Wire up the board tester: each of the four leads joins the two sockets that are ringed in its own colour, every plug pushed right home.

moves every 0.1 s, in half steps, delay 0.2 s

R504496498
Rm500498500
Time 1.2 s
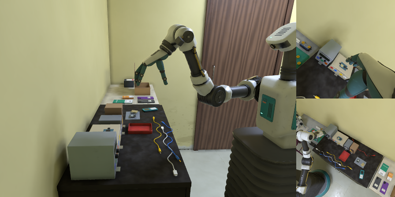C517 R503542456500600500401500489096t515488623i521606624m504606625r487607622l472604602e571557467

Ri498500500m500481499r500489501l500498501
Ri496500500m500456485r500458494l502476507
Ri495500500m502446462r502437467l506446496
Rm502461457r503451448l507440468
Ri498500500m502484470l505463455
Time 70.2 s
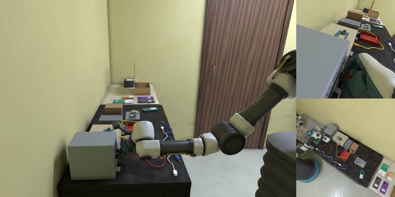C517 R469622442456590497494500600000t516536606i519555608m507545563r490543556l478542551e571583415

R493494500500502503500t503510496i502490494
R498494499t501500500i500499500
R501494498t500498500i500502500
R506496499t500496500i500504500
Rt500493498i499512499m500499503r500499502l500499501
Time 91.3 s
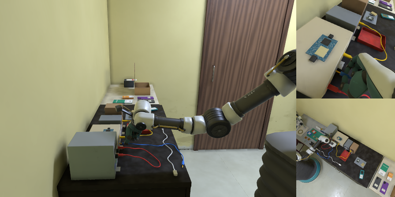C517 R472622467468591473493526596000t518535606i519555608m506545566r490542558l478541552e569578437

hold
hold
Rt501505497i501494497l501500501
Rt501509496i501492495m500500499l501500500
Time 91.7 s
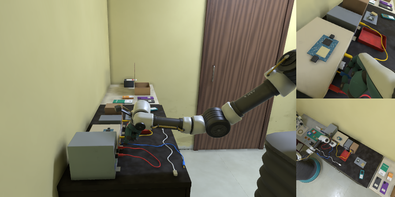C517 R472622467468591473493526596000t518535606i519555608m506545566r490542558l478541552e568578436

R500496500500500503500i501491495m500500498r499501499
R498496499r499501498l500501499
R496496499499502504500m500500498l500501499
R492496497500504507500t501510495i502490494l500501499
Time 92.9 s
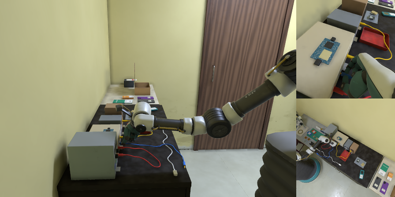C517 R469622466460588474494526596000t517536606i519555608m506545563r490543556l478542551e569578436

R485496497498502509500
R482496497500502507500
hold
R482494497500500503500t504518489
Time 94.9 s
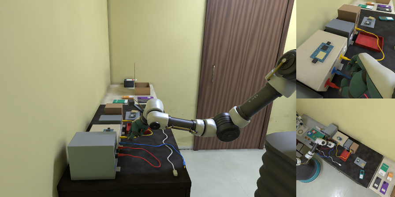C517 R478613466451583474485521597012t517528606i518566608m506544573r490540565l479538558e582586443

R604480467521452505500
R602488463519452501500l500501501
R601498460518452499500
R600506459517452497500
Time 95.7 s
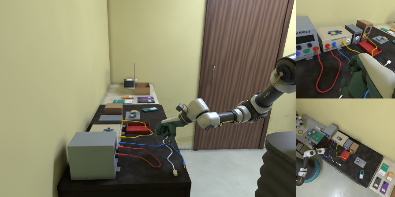C517 R518610453466589470430498572012t517528606i518566608m506543574r490540566l478539559e626579474

R577536467510456490500
R562538476506462492500
R545538483502470494500
R529534491499480494500
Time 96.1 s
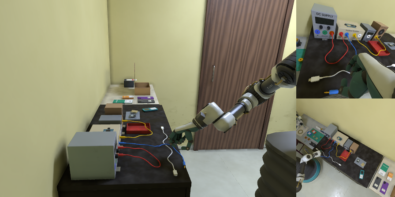C517 R535617446481594470412497547012t517528606i518566608m506543574r490540566l478539559e635561487

R516524495497488498500
R507514498
hold
hold
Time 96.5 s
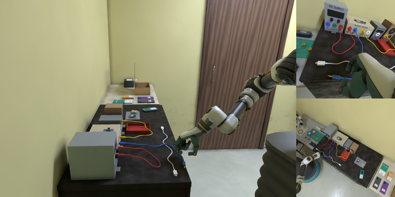C517 R541623445487594467407500536012t517528606i518566608m506543574r490540566l478539559e636553491

R497498498
hold
hold
hold
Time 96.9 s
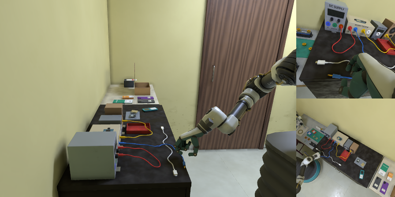C517 R542623445487594467407500536012t517528606i518566608m506543574r490540566l478539559e637553491

hold
R495504494
R493510485
R492520477
R490528473
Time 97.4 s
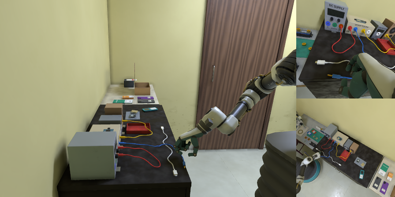C517 R541624445487594467407500536012t517528606i518566608m506543574r490540566l478539559e638555490

R491532478
R494530488
R496520495
R497512498
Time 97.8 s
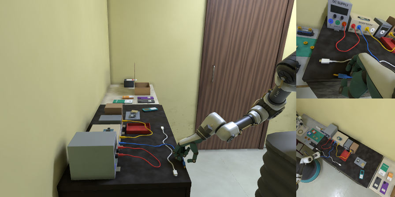C517 R540630441487594467407500536012t517528606i518566608m506543574r490540566l478539559e645574475

R500504497
R500500497
hold
hold
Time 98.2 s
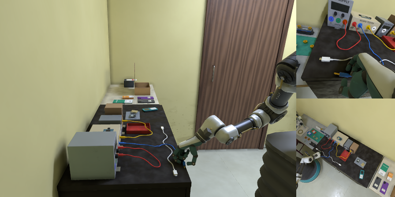C517 R540632441487594467407500536012t517528606i518566608m506543574r490540566l478539559e646578471

hold
hold
R495500496
hold
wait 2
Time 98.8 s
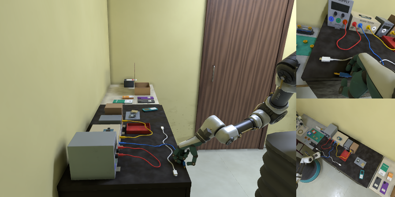C517 R539632441487594467407500536012t517528606i518566607m506543574r490540566l478539559e646578470

Rt500505500i500495500
R497502498
hold
R500502497t501502500i501496501
Ri500496501
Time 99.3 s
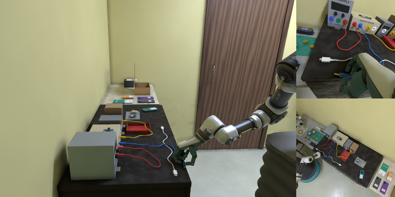C517 R539632441487594467407500536006t517532606i518562607m506543574r490540566l478539559e646579470

Rt500502500i500496501
Rt500503500i500495500
Rt500498500i501495500
Rt500500499i500499499
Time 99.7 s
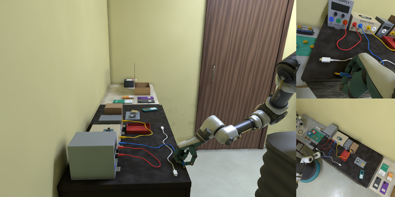C517 R539632441487594467407499536002t518534607i518558608m506543574r490540566l478539559e646579470

Rt500503498i500498498m500500499r500500498l501500499
Rt500506497m500500497r500500497l501500497
Rt501506498i501497499r500500497
Rt500504499i500498500m500500497r500500497l501500497
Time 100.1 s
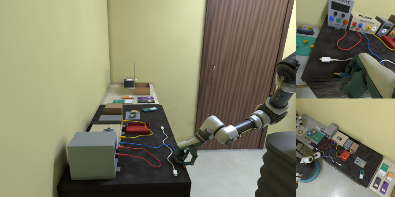C517 R539632441487594467407500536001t518534606i519556607m506543573r490540565l479539559e646579470

Rm500500497r500500497l500501498
Rm500500497
Rr500501498
hold
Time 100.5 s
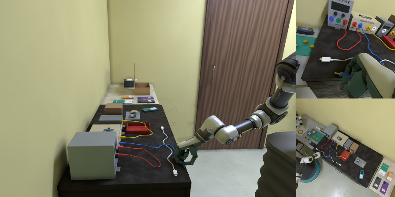C517 R539632441487594467407500536000t517535606i519556607m507544569r490540561l479540555e646579470

hold
R497490498
R495476496
R489454494500502500500t501504498i501496499
R480438490501506498500t501504498i501495498m500501499l500500499
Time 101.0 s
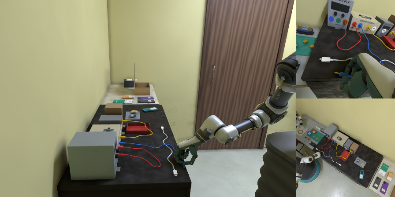C517 R539632441487594467407500536000t517535606i519556607m507543568r490541560l479540555e646578470

R463426483503520500500t501505498m500501498r500501498
R448424476506536499500m500500497l500501498
R439436472506546499500t500504498m500500498r500501498
R438452469505548496500t500505498m500501498r500501498l500501498
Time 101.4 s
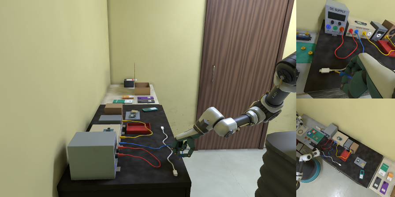C517 R534620439485594469410500544000t518536606i519556608m507544566r490542559l478540554e641577473

R434468469504550495500i501494497
R431478469505552494500t500506497m500500498
R427490468505554494500m500500499r500500499
R425500470505554494500t500507497i501493496
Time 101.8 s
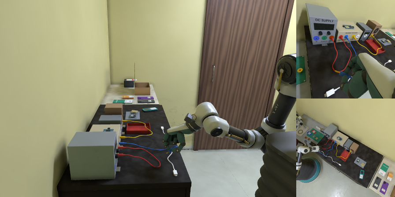C517 R524611435478595477426500567000t518536606i519556608m507545564r490543557l478541552e626599439

R424510469505552494500
R421518469505552494500t500505498i501495497
R418524469504550495500t500504499i501495498
R414530472502548497500t500502499i501496498
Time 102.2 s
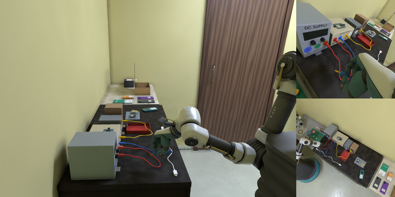C517 R507612429476596488459501591000t518536606i519556608m507545563r490543556l478541551e604600413

R415534474502542497500t500503499m500500501r500500501l501500501
R415534477501534496500t500504498i501495497
R426528483500522497500t501505498r499500500l501500500
R438520489t501506497i501494496m500500499l500500499
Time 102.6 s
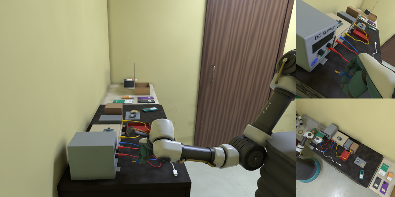C517 R490618425477597498489500599000t518536606i519555608m507545563r490543557l478541552e585591403

R458512494t500507497i501493496
R471504496r500501499
Rt500506497i501494496
Rt500503498i501496497
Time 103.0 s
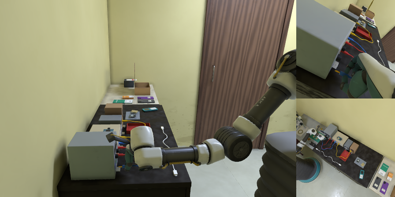C517 R478622423478598499495500600000t518536606i519555608m507545563r490542557l478541551e571581402

R501496498t500502499i501496498m500500501r500500501
Rm500500502r500499501l501500501
Rt500503499r500499502
Rm500499502l501499502
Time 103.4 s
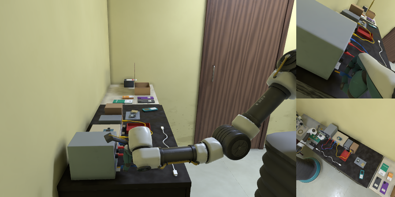C517 R477623423478597499495500600000t518535606i519555608m507545563r490543557l478541551e569580402

hold
R506496499
R507494498
hold
hold
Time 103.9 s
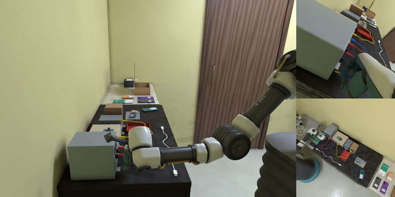C517 R477623423478597499495500600000t518535606i519555608m507544566r490542558l479540553e569580402

hold
R501496498500506510500
R500494497501512518500
R500496497501510516500
R497496498
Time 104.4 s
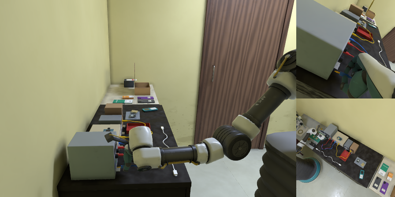C517 R477622423476597499496500600000t518535606i519555608m507544566r490542558l479540553e570581401

R496496499
R494496498
R494496498
R494496498
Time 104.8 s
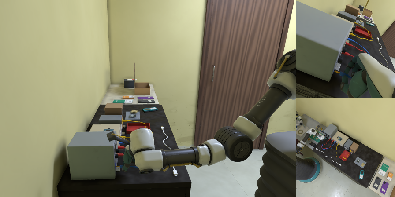C517 R476622422469595500501500600000t518535606i519555608m507544566r490542558l479540553e571581401

hold
hold
hold
Rt501505498i501494497
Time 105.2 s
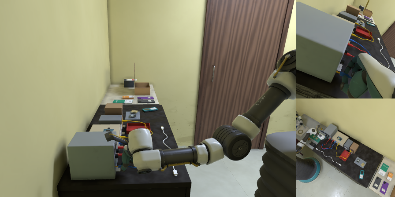C517 R474622422469595500501500600000t518535606i519555608m507544566r490542558l479540553e569580401

R501496498t501509496i501492495l500501500
R500496497500500503500m500501499r500501498l500501499
R498496499499500504500i502491494m500501498
R496496499500502507500l500501498
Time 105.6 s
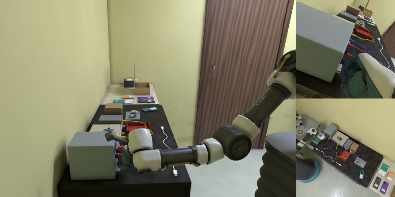C517 R474622422469595500501500600000t518535606i519555608m507544566r490542558l479541553e569580401

R491496498500502507500t501511495i502489493m500500498r500500499
R490496497501502508500t502513493i503487491
R487494498501500508500t503515492i502486490
R488494496500500510500t504516491i501484488
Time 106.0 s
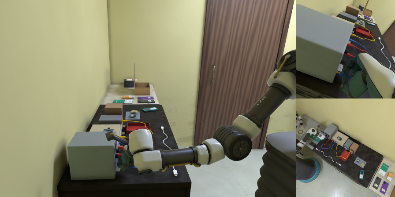C517 R473622422466594500501500600000t517536606i520555608m507545563r490543557l478542551e570580401

R490496497500502510500t505518489i504483487
R488494499500502510500t505519489i504482487
R486494499501502508500i504482486
R481494499500500510500
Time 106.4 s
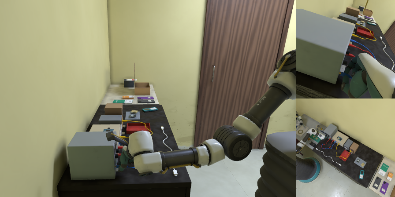C517 R471622422461592501502500600000t516536606i519555608m507545563r490543556l478542551e570580401

R481496499500500510500
R484496498500502507500
R482496497500502507500
hold
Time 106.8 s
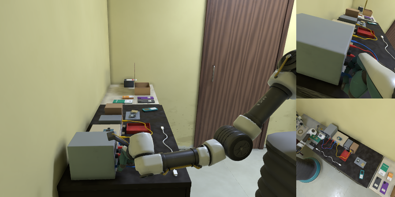C517 R470622422456590501503500600000t515537606i519555608m507545563r490543556l478542551e570580401

hold
hold
R491496498t503510495i502490494
R498496499t501500500i500499500
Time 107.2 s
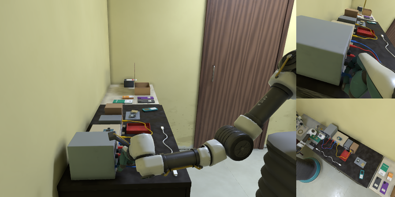C517 R469622422453589502504500600000t514537605i519556608m507545563r490543556l478542551e570580401

R503496500t500498500i499502500
R506496499t500495502i499504500
R508496499t501494499i499510499m500499503r500499502l500499501
R510492500t502492500m500499506r500498504l501498505
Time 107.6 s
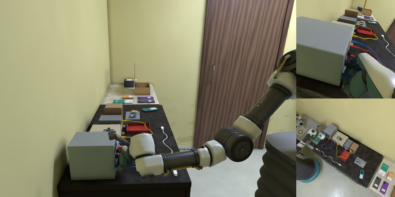C517 R469622422453588502504500600001t514535605i519557609m507545563r490543556l478542551e571581401

R519480504t503497500i499504499m500500506r500499503l500499503
R531466513m500500506r500497504l501499505
R548458533502504501500m500500506r500499505l501499504
R561454555502510501500
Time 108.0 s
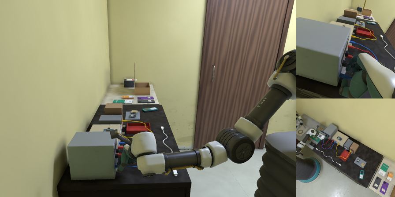C517 R471621422453588502504500600011t516528606i518566608m507544568r490541560l478540554e573583401

R573462579500514500500r500501503l500500502
R576466593500518500500
R579474605500520500500l500500501
R576480606500522500500r500500501
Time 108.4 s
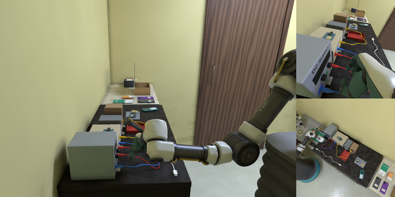C517 R484612435453588505510500599010t517529606i518565608m507544574r490540565l479539559e581589406

R575486607500522500500
R572488608500524500500
R571490609501524498500
R570490611503524500500
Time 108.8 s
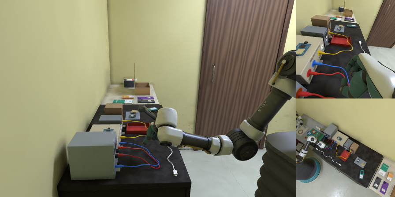C517 R498609456454588511524501597010t517529606i518565608m507544574r490540566l479539559e589594422

R570492614502524501500
R570494611500524500500
R569496613500524500500
R566496609501524498500
